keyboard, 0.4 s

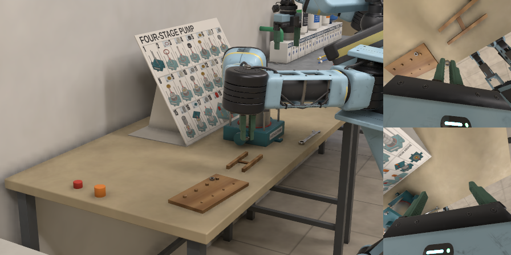R 370 377 2266, 1 100 0, 77 0 64, 101. L 156 518 1567, 0 100 -1, 98 0 20, 12. Base. Camera 638, 0 30 95, 100 0 0

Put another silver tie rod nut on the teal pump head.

L> d18 r43 w95 q10 x12
